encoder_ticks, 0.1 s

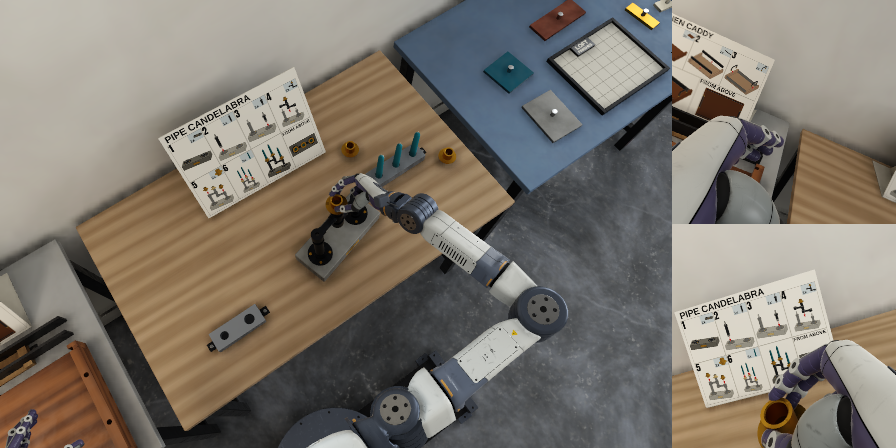R joints 64 95 -69 106 108 -24 44, 549 -427 285, 37 70 -61, 89 -45 2, 23, tips 14 26 124, 24 64 126, 6 65 125, -10 43 56, -22 42 51. L joints -1 49 38 130 76 -76 66, 459 341 349, 39 -76 -52, -89 -45 0, 96, tips 15 12 123, 21 -106 124, 4 -106 125, -13 -107 122, -28 -104 102. Torso joints 728. Base. Camera 138 -144 1435, 30 -20 -93, -59 -81 -2
2775,3129,1263,3250,3280,1773,2551,23,14,26,124,24,64,126,6,65,125,-10,43,56,-22,42,51,2042,2605,2485,3532,2914,1184,2804,96,15,12,123,21,-106,124,4,-106,125,-13,-107,122,-28,-104,102,728,0,0,2048

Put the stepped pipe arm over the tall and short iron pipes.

2772,3130,1259,3252,3283,1780,2547,8,20,56,113,21,48,120,5,53,120,-10,43,56,-21,41,51,2040,2603,2488,3532,2916,1184,2802,96,15,12,123,21,-106,124,4,-106,125,-13,-107,122,-28,-104,102,728,0,0,2048
